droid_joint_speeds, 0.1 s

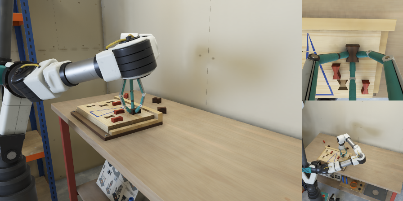R joints 136 68 -111 116 -75 95 -5, 450 -278 914, 0 -1 -100, -63 -78 1, 18, tips 0 -16 199, 13 8 200, -14 8 199. Torso joints 199. Base. Camera -182 -1017 1215, 69 68 -26, 70 -71 -2

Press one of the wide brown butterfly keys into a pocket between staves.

[-0.04, 0.03, -0.01, 0.01, -0.04, -0.02, -0.03, 0.98, 0.000, 0.000, 0.000, 0.000, 0.000, 0.000, 0.000, 0.000, 0.000, 0.000, 0.000, 0.000, 0.00]
